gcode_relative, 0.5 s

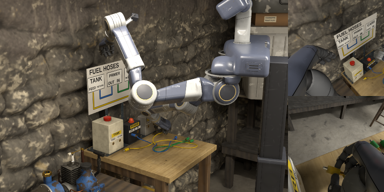R 489 -525 19, 23 -38 -90, -92 -40 -7, 2, tips 18 34 106, 19 58 107, 7 44 64, -10 41 57, -21 40 52. L 536 76 583, -14 -43 -89, -78 60 -17, 96, tips 15 12 123, 21 -106 124, 4 -106 125, -13 -107 122, -28 -104 102. Base. Camera -56 1700 907, 27 -92 -28, -96 -28 0

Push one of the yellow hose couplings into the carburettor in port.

T1 G91 G1 X-0.7 Y-0.6 Z8.8 A3.0 B-2.4 C8.0 S0.5
T1 M100 (middle) 0.0 1.0 -1.5
T1 M100 (ring) -0.8 2.8 -1.8
T1 M100 (little) -0.5 1.3 -1.0
